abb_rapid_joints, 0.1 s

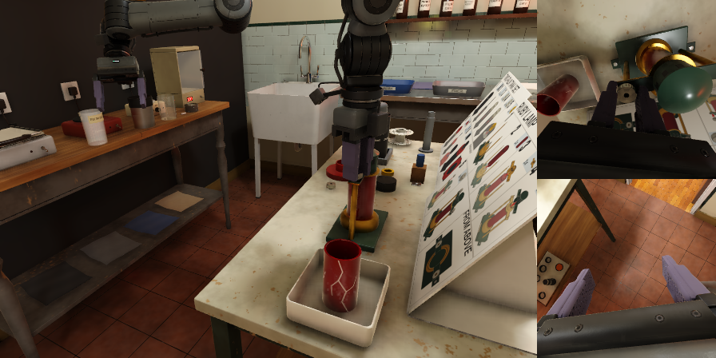R joints 29 -1 57 77 67 -101 22, 455 -475 251, 44 36 -82, 64 -77 0, 94. L joints 75 16 -127 74 -47 -4 -142, 467 145 165, 0 0 -100, -92 39 0, 28. Torso joints 771. Base. Camera 1062 279 415, -80 -44 -40, -46 89 -4
T_ROB_R: MoveAbsJ [29.0,-1.4,56.5,77.1,66.5,-101.1,21.6], vmax, fine, tool0;
T_ROB_R: g_MoveTo 94.0;
T_ROB_L: MoveAbsJ [74.6,16.4,-126.9,73.8,-46.9,-3.9,-141.8], vmax, fine, tool0;
T_ROB_L: g_MoveTo 27.8;
Set_torso [771.0];
Set_base [0.0,0.0,0.0];

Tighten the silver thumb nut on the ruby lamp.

T_ROB_L: MoveAbsJ [74.7,16.4,-127.0,73.8,-46.7,-3.6,-142.7], vmax, fine, tool0;
T_ROB_L: g_MoveTo 38.5;
Set_base [0.1,0.1,0.0];
